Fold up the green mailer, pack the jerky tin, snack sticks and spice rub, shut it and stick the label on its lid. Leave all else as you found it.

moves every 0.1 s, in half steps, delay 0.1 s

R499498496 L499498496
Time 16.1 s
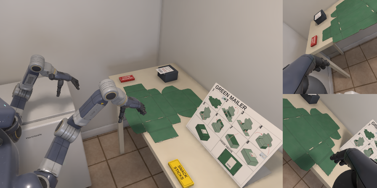C536 R488675445500600500578500562096t515488623i521606624m504606625r487607622l472604602e417679422 L396681502500600500422500437096t515512623i521394624m504394625r487393622l472396602e328687505

R499496496 L499496496
R499490498e502490499 L499488498e500490500
R499480498e502480499 L499478498e500480500
R499468496e502470499 L499468496e502472499
R499460496e504464499 L501460496e504464501
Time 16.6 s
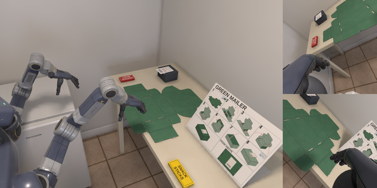C536 R488672445500600500578500562096t515488623i521606624m504606625r487607622l472604602e417677422 L396678502500600500422500437096t515512623i521394624m504394625r487393622l472396602e327685505

R501452496e506456498 L501452496e504456501
R501454496e502456499 L499454496e502456499
R499458496e502458499 L499456496e500460500
R499462498e502464499 L499462498e500464500
R499464498e502466499 L499464498e500468500
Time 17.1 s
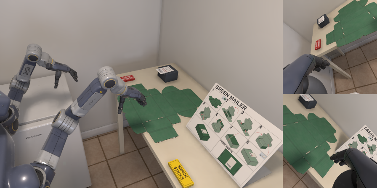C536 R488660445500600500578500562096t515488623i521606624m504606625r487607622l472604602e418666422 L396666502500600500422500438096t515512623i521394624m504394625r487393622l472396602e328673505

R499466496e502468499 L499466498e502468501
R499466496e500466500 L499464496e502466501
R501464496e500464500 L501462496e500466500
R499466498e502468499 L499466496e500468500
R499468498e502470501 L499470496e500472500
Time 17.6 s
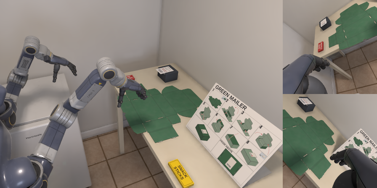C536 R488651445500600500578500562096t515488623i521606624m504606625r487607622l472604602e418656422 L396656502500600500422500438096t515512623i521394624m504394625r487393622l472396602e328664505

R499460496e502462501 L499460498e502462501
R499454496e502456499 L501454498e502456499
R499462496e500462500 L501460496e500462500
R501462496e502464499 L499462496e502464499
R501462496e502464499 L499460496e502464499
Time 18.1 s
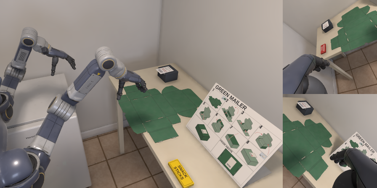C536 R488641445500600500578500562096t515488623i521606624m504606625r487607622l472604602e418646422 L396646502500600500422500438096t515512623i521394624m504394625r487393622l472396602e328653505

R499466496e500468500 L499464496e500468500
R499468496e501470502 L499468496e500470500
R499462496e502464501 L499462496e500464500
R499458496e502458499 L499456496e502458499
R499460496e502462499 L499460496e502462499
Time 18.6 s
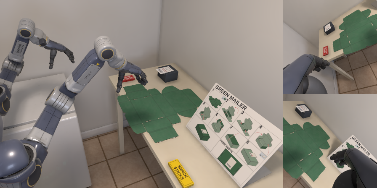C536 R488630445500600500578500562096t515488623i521606624m504606625r487607622l472604602e418636422 L396636502500600500422500437096t515512623i521394624m504394625r487393622l472396602e328643505

R499462496e502464499 L501462496e502466501
R501464498e502464499 L501464496e502466501
R501464498e502464499 L499462496e500464500
R499466496e500466500 L499466498e500466500
R498474494e499472502 L499472496e498474501
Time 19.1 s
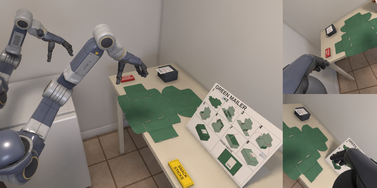C536 R488620446500600500578500562096t515488623i521606624m504606625r487607622l472604602e418626422 L396626502500600500422500437096t515512623i521394624m504394625r487393622l472396602e328633505

R499484496e499484502 L499484496e498484501
hold
hold
hold
hold
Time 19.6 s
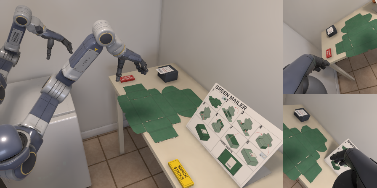C536 R488618446500600500578500562096t515488623i521606624m504606625r487607622l472604602e417622423 L396624502500600500422500437096t515512623i521394624m504394625r487393622l472396602e327629505

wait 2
R499498498502500499500
R501500502504498499500
R500502508504496501500e506508500
R500504515506494500500e513512501
R502506520511494501500e513516501
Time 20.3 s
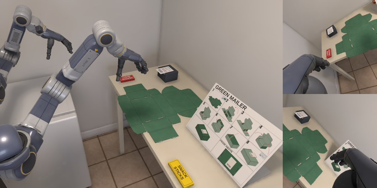C536 R488618447500600502577499563096t515488623i521606624m504606625r487607622l472604602e418622423 L396623502500600500422500438096t515512623i521394624m504394625r487393622l472396602e327629505

R501506525513492501500e513518501
R499504527515490500500e513520501
R499506532517490501500e515524500
R498506536521488502500e518528499
R496508538521486502500e520530498
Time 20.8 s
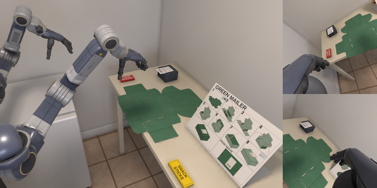C536 R488620455499599514572492569096t515488623i521606624m504606625r487607622l472604602e421628423 L396623502500600500422500437096t515512623i521394624m504394625r487393622l472396602e327629505

R495506539524484504500e518536497
R490504538526482503500e520538496
R488502537526482503500e525540493 Le500502500
R487500535526482503500e526544490
R488496531528480502500e528544488
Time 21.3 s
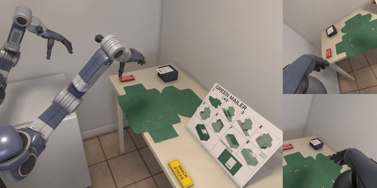C536 R486621468493594534561477576096t515488623i521606624m504606625r487607622l472604602e426637422 L396623502500600500422500438096t515512623i521394624m504394625r487393622l472396602e327629505

R489492526527478499500e535542484
R489490520525478493500e543548477
R491486511520478484500e551552469
R495490504513478473500e561548460
R498500501507478465500e565544452
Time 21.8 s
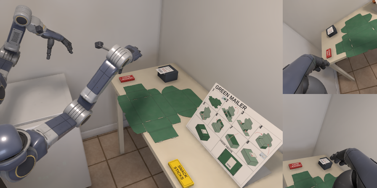C536 R483619476489585552543457579096t515488623i521606624m504606625r487607622l472604602e437650416 L396623502500600500422500437096t515512623i521394624m504394625r487393622l472396602e327629505

R498514501500480463500e566540446
R496528501494480464500e563534443
R496542501489480468500e554530443
R494558500487478470500e549528440
R491570498485478475500e544528437
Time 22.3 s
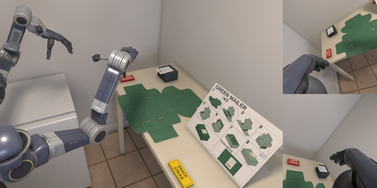C536 R483625477508587549511451586096t515488623i521606624m504606625r487607622l472604602e453660402 L396623502500600500422500437096t515512623i521394624m504394625r487393622l472396602e327629505

R490580495484478482500e540526437
R489588491484478486500e536524438
R488594487483478490500e530522437
R486598481482478497500e525520441
R483596478484480501500e521518442
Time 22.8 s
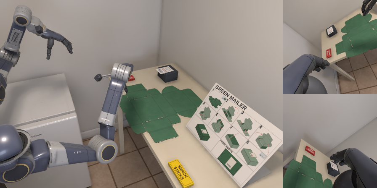C536 R480648476514592537485465592096t515488623i521606624m504606625r487607622l472604602e464667385 L396623502500600500422500437096t515512623i521394624m504394625r487393622l472396602e327629505

R482594474485482504500e518516445
R482590472487484506500e512514449
R481584470488486508500e510514454
R481578470488486510500e507510460
R482568472490488509500e505510465
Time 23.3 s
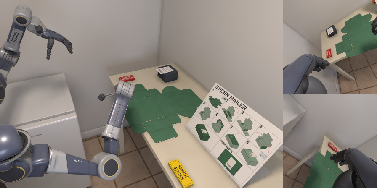C536 R475674469506597525470477593096t515488623i521606624m504606625r487607622l472604602e468672370 L396623502500600500422500437096t515512623i521394624m504394625r487393622l472396602e327629505

R482560472492492509500e503508468
R482552474492494509500e502506472
R485540477494494508500e500504479
R489532482496494507500e500504485
R492522486497496505500e501504489
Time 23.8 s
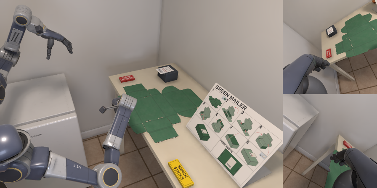C536 R470690462496598518464482592096t515488623i521606624m504606625r487607622l472604602e469674361 L396623502500600500422500438096t515512623i521394624m504394625r487393622l472396602e327629505

R493512491e501502496
R496504495498500501500
hold
hold
hold
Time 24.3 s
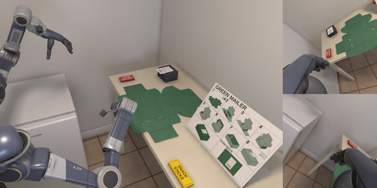C536 R469693460494599516463483592096t515488623i521606624m504606625r487607622l472604602e469675359 L396623502500600500422500437096t515512623i521394624m504394625r487393622l472396602e327629505

hold
hold
R499496496
hold
R499498496
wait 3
Li499500500m500510500r500504501
Li497500500m500534493r500524499l501512505
Li495500500m501555471r501558481l505543504
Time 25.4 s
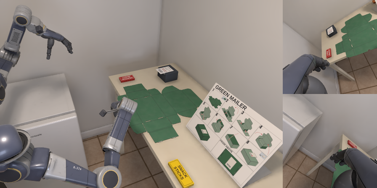C536 R469693460494599516463483592096t515488623i521606624m504606625r487607622l472604602e469675359 L396623502500600500422500437096t515512623i521394624m504399625r487395622l472396602e327629505

Li495500500m502550457r502560455l507563481
Lm502529461r503540449l506551455
Lm501509478l502524457
Lr501501488l500502476
Lm500500494r500500498l501500494
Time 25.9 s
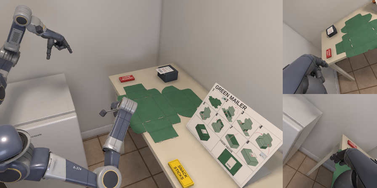C536 R469693460494599516463483592096t515488623i521606624m504606625r487607622l472604602e469675359 L396623502500600500422500437072t515512623i515395624m506456579r490460571l478462565e327629505

Lr500500496l501500496
hold
Ri499500500m500490500r500497501 Lr500500498l500500498
Ri497500500m500466493r500476499l501488505 Lr500500499l500500499
Ri495500500m501445471r501442481l504457504
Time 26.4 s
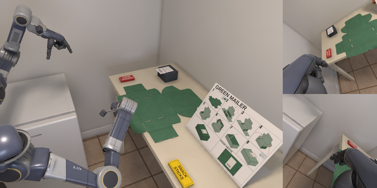C536 R469693460494599516463483592096t515488623i521606624m504601625r488605622l472604602e469675359 L396623502500600500422500437072t515512623i515395624m506456574r490460567l479461560e327629505

Ri495500500m502450457r502439455l507437481
Rm502471460r503460449l506449455
Rm501491478l503476457
Rm501498492l500498476
Rm500500495l500500494
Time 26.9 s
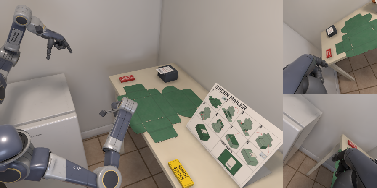C536 R469693460494599516463483592072t515488623i515605624m506544579r490540571l479538565e469675359 L396623502500600500422500437072t515512623i515395624m506456574r490460566l479461560e327629505

Rm500500496r500501496l501500496
hold
Rr500500498
Rt500503501i500492502r500500499 L501502498500502500500t500497501i500508502
R499500496t500511502i500483500 L510534507501520498500t500489502i500517500e474528497
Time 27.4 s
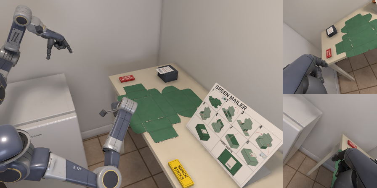C536 R469693460494599516463483592072t515488623i515605624m506544574r490540566l479539560e469675359 L396623502500600500422500438072t515512623i515395624m506456574r490460566l479461560e327629505

R499502496t500511501i500484497 L523574521500538494500t500489501i500516497e445552491
R498504499t500512500i500488492 L527592528500548492500t500488500i500512492e442566485
R498504499t500509497i500495492 L527596530500550492500t500491497i500505492e469574486
R499506496t500510492i500496493 L529596529500552492500t500490492i500504493e492588488
R501506496t500506493 L531596527502552491500t500494493
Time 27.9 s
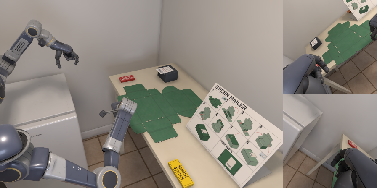C536 R469694460494599516463483592045t515504623i515584617m506544574r490540566l479539560e469675359 L403644509504600499404504471045t515496623i515416617m506456574r490460566l479461560e317642503

R501504496502500501500t500503494 L531594527502550491500t500497494
R501504496t500502498i500499500 L531594527500550492500t500498498i500501500
R499504496t500505499i500495499m500500499r500500499l500501499 L531594527502550491500t500495499i500505499m500500499r500499499l500499499e530554487
R499504496t500501497i499500500m500499500r499500500 L529596527502550491500t500499497i499500500m500501500r500499500l500499500e535540492
R499504496i500501500m500499500 L529594527502550493500i500499500e543530496
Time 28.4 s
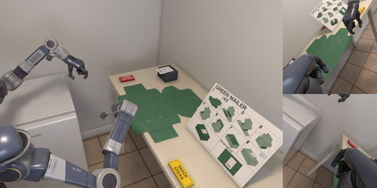C536 R469696460493598517464482591035t515512616i515580614m506544574r490540566l479539559e468677358 L412671517511599495402511519036t515488616i515420614m506456574r490460566l479461559e323663499

R499504496m500500501r500500501l500500501 L531594527502550493500m500500501l500500501e552518502
R499504496 L531594529502550491500
R499504496 L529590527502548493500
L517556516503530495500
L505516503501512498500
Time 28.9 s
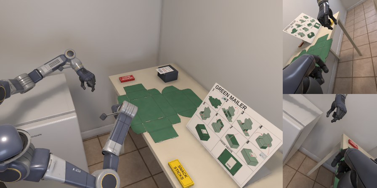C536 R469697459493598517464482591037t515511614i515582614m506544575r490540566l479539560e467677358 L420696524513599489421517559038t515490614i515418614m506456575r490459566l479461560e337668499

R499498496 L497498497
hold
hold
hold
B501500499
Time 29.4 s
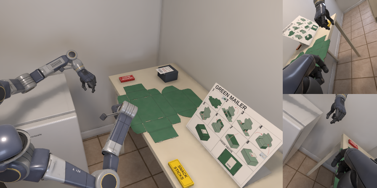C536 R469697459493598517464482591037t515510614i515582614m506544575r490540566l479539560e467677358 L420697524514598489423518561038t515490614i515418614m506456575r490459566l479461560e340667500

L499498498 B506501497
B513502495
B520504492
B526505489
B533506486
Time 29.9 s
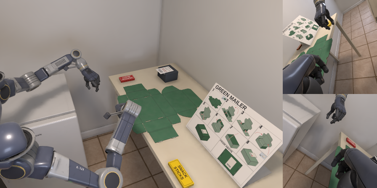C536 R475697462494598517465482592038t515510614i515582614m506544575r490540566l479539560e471677360 L427696528514598489424518563038t515490614i515418614m506456575r490459566l479461560e345667504

B538506483
B543507481
B547508479
B550508478
B552508477
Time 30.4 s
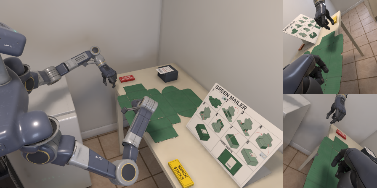C536 R497697470495598517472482594038t515510614i515582614m506544575r490540566l479539560e484677369 L454697540513598488429517568038t515490614i515418614m506456575r490459566l479461560e368667520

B554508477
B555509476
B555509476
B553509477
B550508478
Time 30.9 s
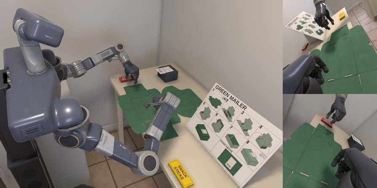C536 R525697480496598518481482596038t515510614i515582614m506544575r490540566l479539560e503677379 L489697553512598487435518574038t515490614i515418614m506456575r490459566l479461560e401667540

B547508479
B544507481
B539506483
B533505485
B527505488
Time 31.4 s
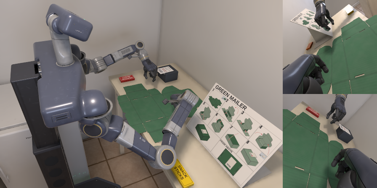C536 R549697485498598518488482598038t515510614i515582614m506544575r490540566l479539560e520677386 L518697560510598486441517579038t515490614i515418614m506456575r490459566l479461560e431667555

B521504491
B515503494
B507501497
hold
hold
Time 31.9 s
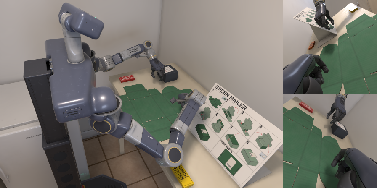C536 R557697486498598518490482598038t515510614i515582614m506544575r490540566l479539560e527677389 L528697563510598486443517580038t515490614i515418614m506456575r490459566l479461560e443667560

hold
hold
hold
hold
hold
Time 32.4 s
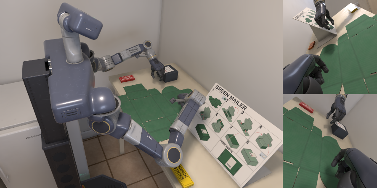C536 R557697486498598518490482598038t515510614i515582614m506544575r490540566l479539560e527677389 L528697562510598486443518580038t515490614i515418614m506456575r490459566l479461560e443667560

hold
hold
Le495480510
Le487462520
Le488454522
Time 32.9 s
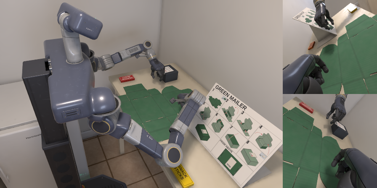C536 R557697486498598518490482598038t515510614i515582614m506544575r490540566l479539560e527677389 L528697562510598486443517580038t515490614i515418614m506456575r490459566l479461560e443666561

L499498498e489454520
Le492452517
Le498452515
Le497454511
Le501450510
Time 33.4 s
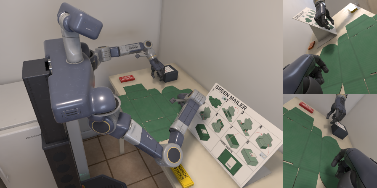C536 R557697486498598518490482598038t515510614i515582614m506544575r490540566l479539560e527677389 L528697562510599486443517580038t515490614i515418614m506456575r490459566l479461560e439653566

Le507448509
Le505448505
Le509450502
hold
hold
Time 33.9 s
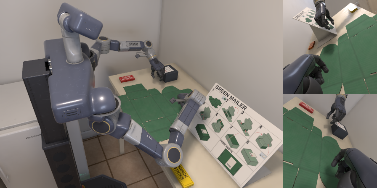C536 R557697486498598518490482598038t515510614i515582614m506544575r490540566l479539560e527677389 L528697562510598486443517580038t515490614i515418614m506456575r490459566l479461560e439639568

hold
hold
hold
Re511480488
Re519466480
Re519462480
